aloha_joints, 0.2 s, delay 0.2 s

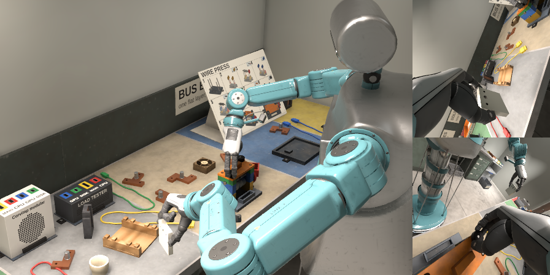R joints 51 61 -62 91 106 -68 -76, 406 -290 128, 0 -1 -100, -5 100 -1, 22, tips 15 29 124, 24 65 125, 6 66 125. L joints 63 56 -86 128 13 -53 44, 458 151 192, 43 9 -90, -68 68 -26, 37, tips 15 -11 125, 15 -82 125, 6 -45 63. Torso joints 432. Base. Camera 33 1207 1002, 26 -86 -44, -95 -30 1
[1.091, 0.970, -1.498, 2.230, 0.219, -0.922, 0.765, 0.39, 0.015, -0.011, 0.125, 0.015, -0.082, 0.125, 0.006, -0.045, 0.063, 0.883, 1.066, -1.084, 1.596, 1.857, -1.186, -1.320, 0.23, 0.015, 0.029, 0.124, 0.024, 0.065, 0.125, 0.006, 0.066, 0.125, 0.432, 0.000, 0.000, 0.000]

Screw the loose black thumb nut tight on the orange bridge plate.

[1.092, 0.969, -1.498, 2.230, 0.220, -0.924, 0.765, 0.23, 0.016, -0.029, 0.123, 0.016, -0.064, 0.123, 0.006, -0.045, 0.063, 0.754, 1.264, -1.103, 1.932, 1.415, -0.697, -0.340, 0.07, 0.018, 0.047, 0.118, 0.023, 0.057, 0.123, 0.006, 0.056, 0.122, 0.432, 0.000, 0.000, 0.000]
